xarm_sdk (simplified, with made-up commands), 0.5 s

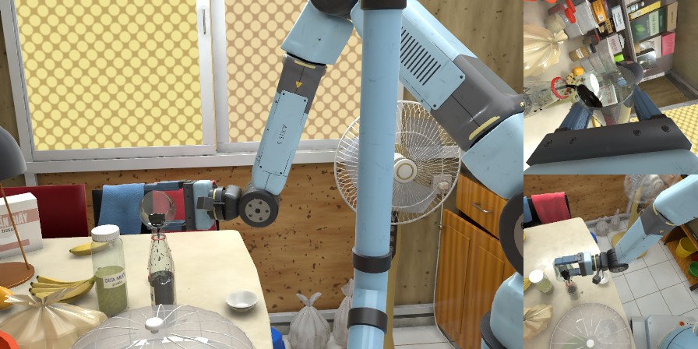R 388 702 243, -16 98 -6, 15 8 99, 70. Camera -522 213 593, 93 26 -27, 27 -96 -2
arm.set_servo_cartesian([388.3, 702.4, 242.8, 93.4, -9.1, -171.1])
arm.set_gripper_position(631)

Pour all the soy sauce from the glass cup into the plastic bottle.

arm.set_servo_cartesian([386.3, 701.8, 245.7, 91.9, -5.6, -171.0])
arm.set_gripper_position(546)
